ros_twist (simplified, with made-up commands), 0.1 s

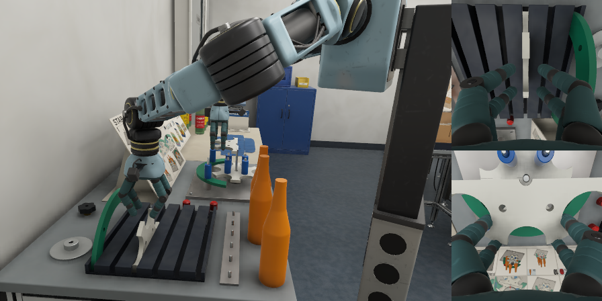R 478 -53 132, -1 0 -100, -45 89 1, 84, tips 18 -50 131, 19 50 132, -19 44 132, -19 -45 132. L 397 401 87, 2 1 -100, 89 45 2, 28, tips 18 22 131, 19 -22 131, -19 -22 131, -19 22 131. Base. Camera -78 879 426, 47 -83 -29, -86 -50 4

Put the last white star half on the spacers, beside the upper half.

right_twist: {linear: {x: -0.004, y: 0.003, z: -0.077}, angular: {x: 0.00, y: 0.00, z: 0.00}}
right_gripper: {position: 0.069}
right_thumb: {thumb_x: 0.000, thumb_y: 0.000, thumb_z: 0.000}
right_index: {index_x: 0.000, index_y: 0.000, index_z: 0.000}
right_middle: {middle_x: 0.000, middle_y: 0.000, middle_z: 0.000}
right_ring: {ring_x: 0.000, ring_y: 0.000, ring_z: 0.000}
left_twist: {linear: {x: -0.002, y: -0.001, z: -0.112}, angular: {x: 0.00, y: 0.00, z: 0.00}}
left_gripper: {position: 0.028}
left_thumb: {thumb_x: 0.000, thumb_y: 0.000, thumb_z: 0.000}
left_index: {index_x: 0.000, index_y: 0.000, index_z: 0.000}
left_middle: {middle_x: 0.000, middle_y: 0.000, middle_z: 0.000}
left_ring: {ring_x: 0.000, ring_y: 0.000, ring_z: 0.000}
cmd_vel: {linear: {x: 0.000, y: 0.000}, angular: {z: 0.00}}
